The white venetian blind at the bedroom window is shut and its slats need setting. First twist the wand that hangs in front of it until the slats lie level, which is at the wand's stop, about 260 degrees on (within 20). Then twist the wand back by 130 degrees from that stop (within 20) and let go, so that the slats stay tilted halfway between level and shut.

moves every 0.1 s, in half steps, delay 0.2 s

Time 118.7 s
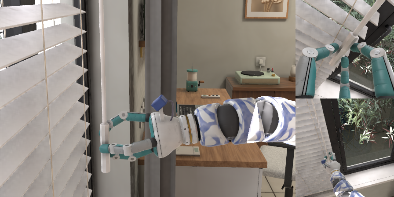C514 R481573442402517496496500600028t500477647i518511647m481511646e596580490

Ri495498500m504498500
Ri495497500m504497500
Ri499499500m504497500
Rt500504499i496497498m504497498
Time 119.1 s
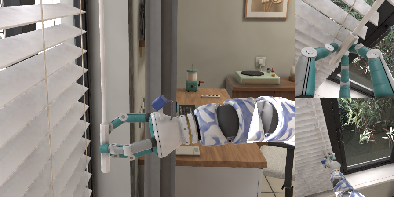C514 R481573442402517496496500600022t500476647i513508647m486509647e596580490

Rt500510496i490494493m509494494
Rt500514494i485490490m514491491
Rt500514494
Rt500514494i490490493m509491493
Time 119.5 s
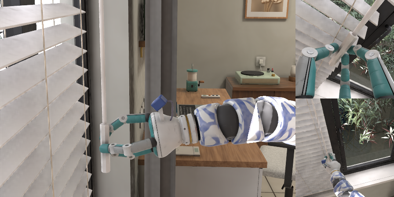C514 R481573442402517496496500600014t500478646i509507645m490507645e596580490

R501500504500492500500i492490494m507491495
R501500504500482500500
R500500506500470500500t500514494
R498500507500462500500
